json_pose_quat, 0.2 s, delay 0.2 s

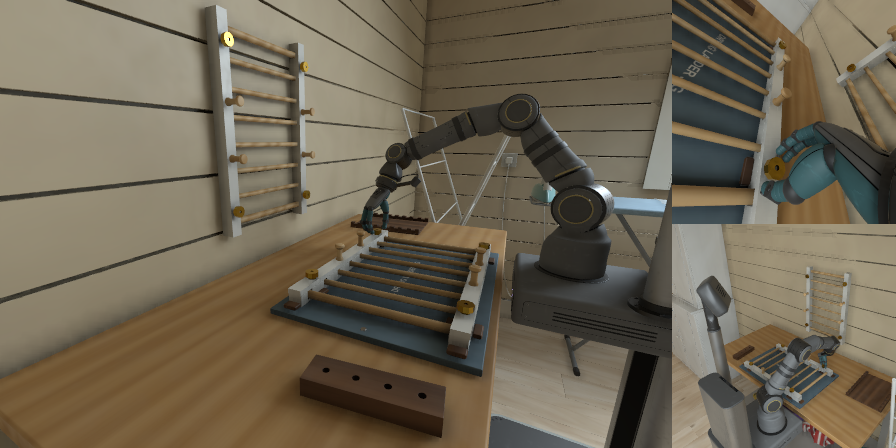R 539 54 65, -7 -12 -99, 51 85 -14, 37, tips 13 15 105, 20 64 106, 5 64 106. Base. Camera 207 930 309, 46 -85 -24, -88 -47 0
{"arm": {"position": [0.539, 0.054, 0.065], "rotation": [0.017, -0.268, -0.961, 0.068], "gripper": 0.037, "thumb": [0.013, 0.015, 0.105], "index": [0.020, 0.064, 0.106], "middle": [0.005, 0.064, 0.106]}, "base": [0.000, 0.000, 0.000]}

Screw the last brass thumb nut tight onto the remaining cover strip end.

{"arm": {"position": [0.537, 0.054, 0.062], "rotation": [-0.018, 0.228, -0.971, 0.065], "middle": [0.005, 0.064, 0.105]}}
